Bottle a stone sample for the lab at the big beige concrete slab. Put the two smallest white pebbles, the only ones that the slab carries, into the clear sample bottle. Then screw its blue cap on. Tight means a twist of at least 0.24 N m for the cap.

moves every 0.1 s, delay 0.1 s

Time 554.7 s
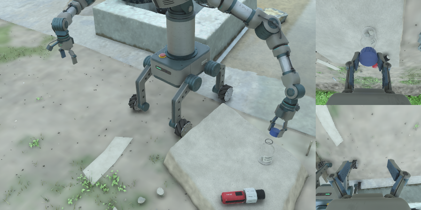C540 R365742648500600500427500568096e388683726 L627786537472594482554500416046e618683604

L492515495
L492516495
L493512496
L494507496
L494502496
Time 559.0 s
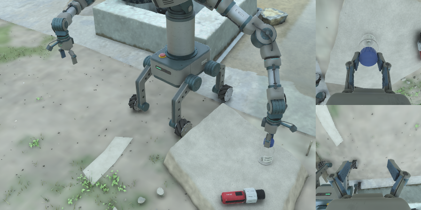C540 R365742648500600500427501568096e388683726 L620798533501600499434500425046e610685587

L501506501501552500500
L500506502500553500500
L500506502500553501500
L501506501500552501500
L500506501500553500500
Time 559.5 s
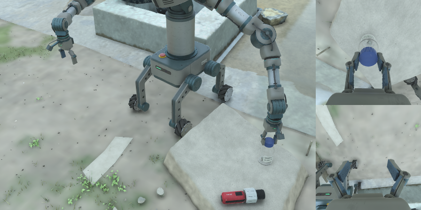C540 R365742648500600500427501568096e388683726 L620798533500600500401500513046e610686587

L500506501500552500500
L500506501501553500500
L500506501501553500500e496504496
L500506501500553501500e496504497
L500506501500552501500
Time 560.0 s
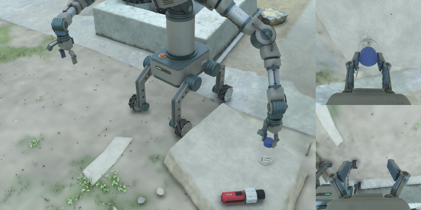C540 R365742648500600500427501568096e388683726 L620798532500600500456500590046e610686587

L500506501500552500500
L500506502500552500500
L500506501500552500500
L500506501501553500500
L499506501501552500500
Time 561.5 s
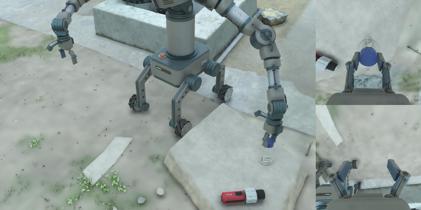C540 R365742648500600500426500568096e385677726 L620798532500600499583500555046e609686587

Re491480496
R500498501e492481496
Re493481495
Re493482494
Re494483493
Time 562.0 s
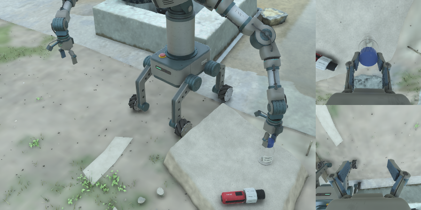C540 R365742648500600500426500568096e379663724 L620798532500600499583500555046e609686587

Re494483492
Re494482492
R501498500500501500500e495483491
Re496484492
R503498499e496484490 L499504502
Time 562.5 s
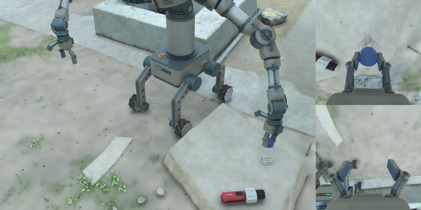C540 R365742648500600499427500568096e376654721 L620798532500600499583500555046e609687587

R510501497498498499500e497490493 L497498502500496500500
R520503493495496499500 L492489503501490500500
R534509489491493498500 L479476506500481500500e517466495
R545513484487490498500 L465468510500474500500e517454488
R552516482485489498500 L454470514500471500500e511458486
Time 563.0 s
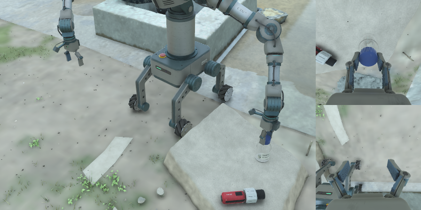C540 R379746642502599487420509560096e376653720 L611791535501600499566500575046e616673585

R556517481484488498500 L448473515500469500500e505468486
R557518481483488499500 L445476517501468501500e501477487
R557517481483489499500 L444478516501468501500e500492495
R557516481483489500500 L445480516500468500500
R558516480482489501500 L444481516500467501500
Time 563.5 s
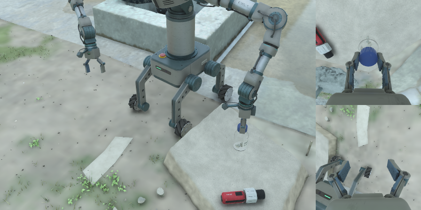C540 R408756630508591460410524536096e378665717 L582780544501600500513500599046e618664582

R558517481482489501500 L444483516500467501500
R557517481482489502500 L443484515500468501500
R557517481482490503500 L442484516500468501500
R557517481482491504500e529550493 L443484516500468501500
R558517481482491504500e534550493 L443485516500468501500
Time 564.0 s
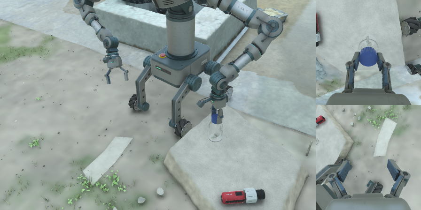C540 R439765618514575435404526510096e389690712 L552772554501600500454500589046e614680588

R556516481482492504500e540549496 L444486516500468501500e472552514
R557516481481492505500e547549499 L443487516500468501500
R557516481481493506500e553547500 L443487516500468500500
R556516481482494506500e559543501 L444487516500468500500
R556516481482494506500e565539502 L444487516499469501500
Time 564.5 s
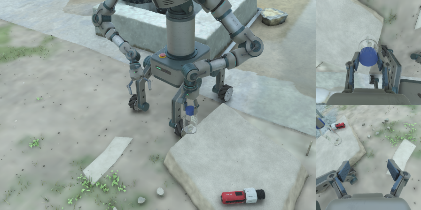C540 R469774606518551416402516489096e414715710 L522766563501600500411501546046e594707595

R554515477483495506500e569533497 L446487516499470501500
R548514472485497506500e565525487 L452488514500473501500
R543512463488497505500e554517469 L462490511500479501500
R536509456492498504500e540509453 L476494508500486500500
R527505449495499502500 L488496504500492500500
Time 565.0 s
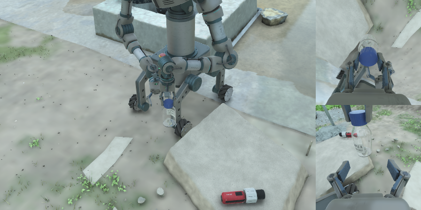C540 R494781587520531407402502480096e444727697 L499761570501600499400501504046e571721602

R518502449498500501500 L496497502
R511500460 L500497501500500501500
R506499472500501501460
R502500486500501501460
R500499495501500500460
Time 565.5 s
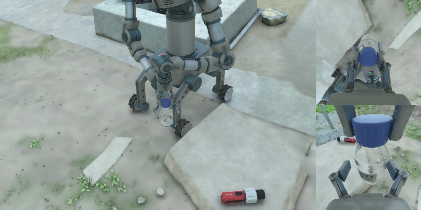C540 R499782568519528406402500480079e452724677 L498761571500600500400500501046e570722602

R500499501501500500460 L499498501
R502498501500500500490
R502498501500500500490
R502498501500500500490
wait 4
L498497500500522502500
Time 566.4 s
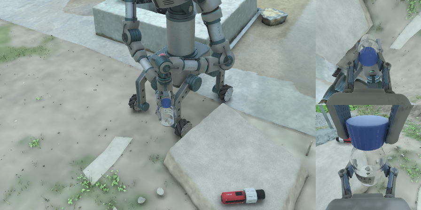C540 R499782567519529406402500480069e452724677 L498761571502600500400502501046e569722602

L498497500500543502500
L498497500501551502500
L498497501501552502500
L498497501501552502500
L498497500501552502500
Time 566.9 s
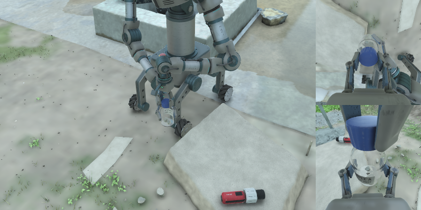C540 R499782567519529406402500480069e452724677 L498761570502600500431501572046e575714586

L498497500501553502500
L498496500500553502500
L498496500500552502500
L498497500501552502500
L498497500501552502500
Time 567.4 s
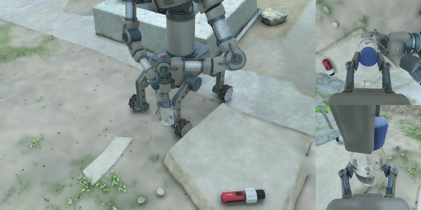C540 R499782567519529406402500480069e452724677 L499761570502600500520500598046e577704572

L498497500500553502500
L497496501500552502500
L497497500500552502500
L497497500501553502500
L498497500500550502500
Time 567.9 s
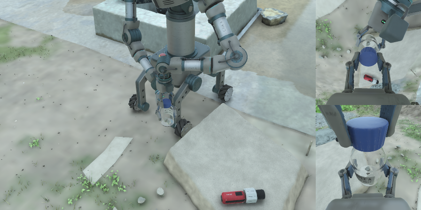C540 R498782567518529406402500481069e453724677 L498762570501600500592499540046e576696563

L498496501500532501500
R503498501500497501490 L498497501500514501500
R503498501500497502490
R503498501500496502490 L498497502500504501500
R503498500500496501500
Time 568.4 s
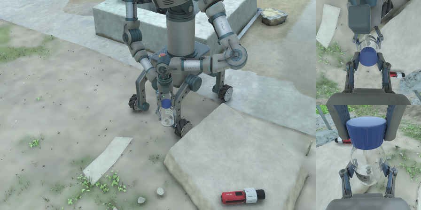C540 R498782568516528405401501483067e453725678 L498762570501600500600499506046e576694562

R503498500
hold
hold
R503498501501496502529
hold
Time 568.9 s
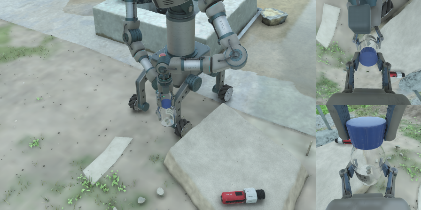C540 R499782568517529406402501482071e453725678 L498762570501600500600499505046e576694562

R502498500500497501500 L498497502
hold
R499498501
hold
Re497498495
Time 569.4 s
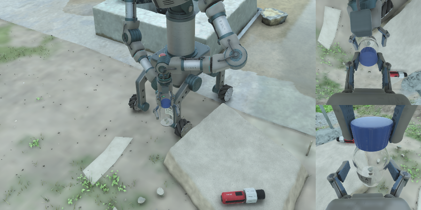C540 R499782568519529406402500480096e452724677 L498761570500600500600500503046e576694561

Re491496488
Re487494483
Re487492481
R499498500e489490480
Re490490479
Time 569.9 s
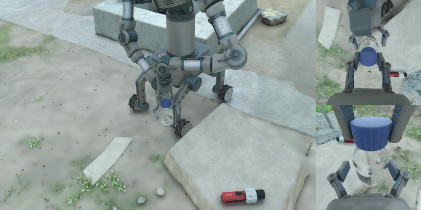C540 R499782568519529406402500480096e446721670 L498761570500600500600500503046e576694561

R499498500e491489478
R498497506e491494491
R496495514
R494493528
R490489542
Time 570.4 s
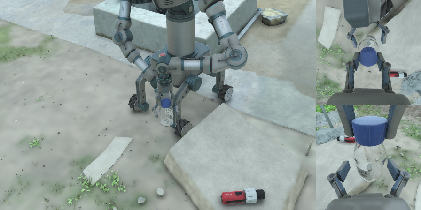C540 R498781574520529406402500480096e438719670 L498761570500600500600500503046e576694561

R488488550 L505498499500499500500
R489488551e470500534 L513499497500498500500
R491489544e476498527 L526502494500496500500
R493491531e483497516 L539505490500493500500
R496494517e490497505 L548507487500491500500
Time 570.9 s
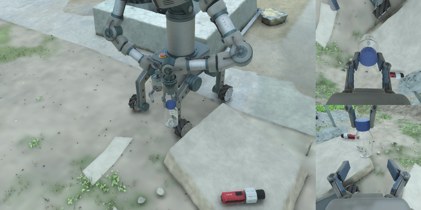C540 R493776598519529406402500480096e424719686 L508763567500600500600500509046e585688562

L553508486500491499500
L555508486499490499500
L555507486499490499500
L555507486500491499500
L555508486500490499500
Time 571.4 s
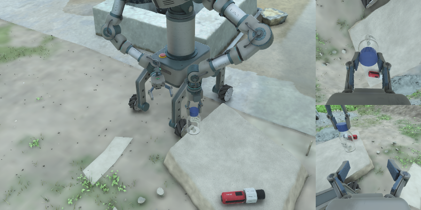C540 R493776599520529406402500480096e423719686 L537769558500600500596500527046e601667562

L556508486500490499500
L555508486500490499500
L555509486499490500500
L555510486499491500500
L554510487500491499500
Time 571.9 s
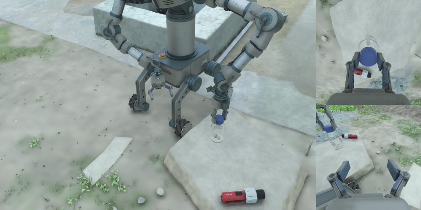C540 R493776599520529406402500479096e423719686 L567775549499600500590501544046e606652562

L554510486500490499500
L554511487500490499500
R500498501 L554512487499491499500
L553514487499491499500
L552515486500490499500
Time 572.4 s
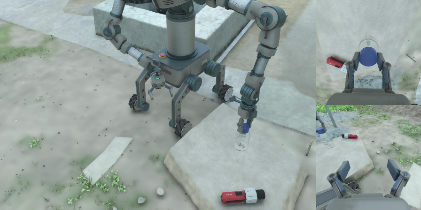C540 R493776599520529406402500479096e423719686 L596784540500600500580500560046e607653564

L550518488500490499500
L548521488500491499500
L538520491499492500500
L526518494499494500500
L514514498500496499500
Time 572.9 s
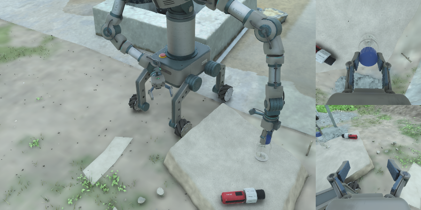C540 R493776599520529406402500479096e423719686 L619795533500600500570500572046e607671570

L505510499500497500500
L501505501
hold
hold
hold
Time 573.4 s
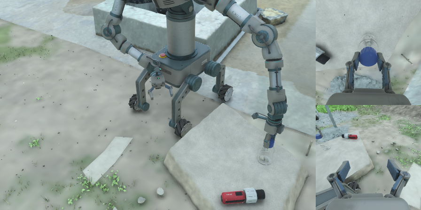C540 R493776599520529406402500480096e423719686 L621798532500600500568500573046e606676572

hold
hold
R500498501
R500497501
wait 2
L499499501500500500523
L499500501
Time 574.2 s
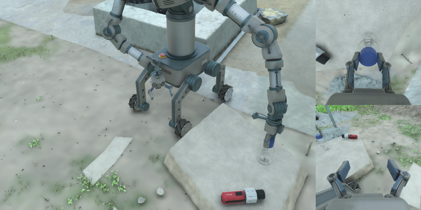C540 R493775600520529406402500480096e423719687 L621798532500600500568500573047e606676572

hold
hold
hold
L499494501
L499488501
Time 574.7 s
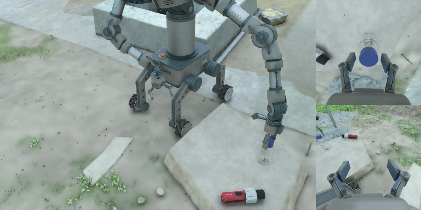C540 R493775600520529406402500480096e423719686 L620799532500600500568500573069e606675572

L500478500
L501468500
L501462501
L500461502
L499466501
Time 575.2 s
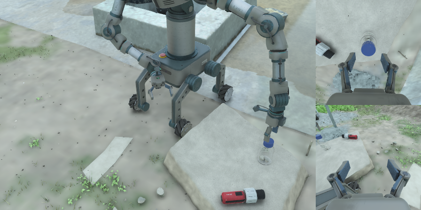C540 R493775600520529406402500480096e423719687 L620783532501600499568500573069e609656566

L500476501
L500486500
hold
hold
hold
hold
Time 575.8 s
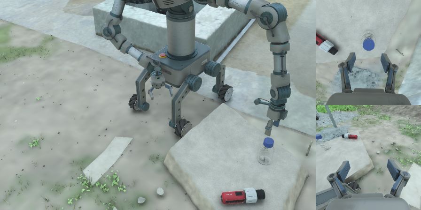C540 R493775600520529406402500480096e423719687 L620777532500600500568500573069e607649563

L501497501
L502497502
hold
hold
L500497501
hold
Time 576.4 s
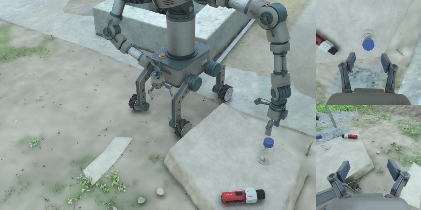C540 R493775600520529406402500480096e423719687 L620777532500600500568500573069e607649563

hold
hold
hold
hold
hold
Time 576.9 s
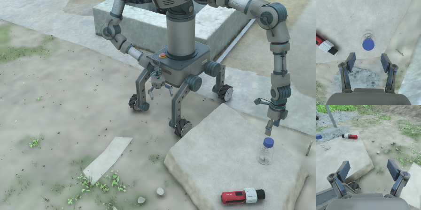C540 R493775600520529406402500480096e423719687 L620777532500600500568500573069e607649563

done
